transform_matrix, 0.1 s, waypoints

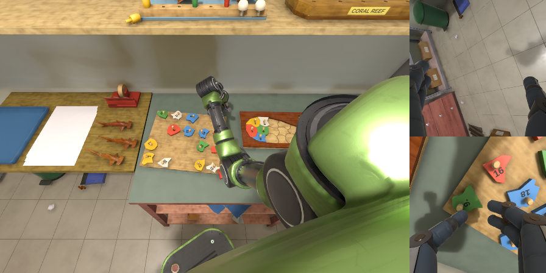R 580 -424 90, 0 0 -100, -8 100 0, 27, tips 0 -22 145, 12 22 147, -12 21 147. L 189 526 2, 59 14 -80, -72 -36 -60, 126, tips 0 75 145, 12 -74 147, -12 -74 147. Base. Head -32 56. Camera 93 -38 819, 47 -30 -83, -53 -85 0
right matrix: -0.997 -0.077 -0.003 0.580 -0.077 0.997 -0.004 -0.424 0.003 -0.004 -1.000 0.090; gripper: 0.027; thumb: 0.000 -0.022 0.145; index: 0.012 0.022 0.147; middle: -0.012 0.021 0.147
left matrix: 0.365 -0.720 0.590 0.189 -0.924 -0.356 0.137 0.526 0.112 -0.595 -0.796 0.002; gripper: 0.126; thumb: 0.000 0.075 0.145; index: 0.012 -0.074 0.147; middle: -0.012 -0.074 0.147
base: 0.000 0.000 0.000
head: -0.557 0.977

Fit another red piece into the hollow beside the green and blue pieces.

right matrix: -0.982 -0.191 0.000 0.621 -0.191 0.982 0.003 -0.344 0.000 0.003 -1.000 0.090; middle: -0.012 0.021 0.146
left matrix: 0.363 -0.722 0.589 0.189 -0.925 -0.355 0.134 0.525 0.112 -0.594 -0.797 0.002
head: -0.553 0.976
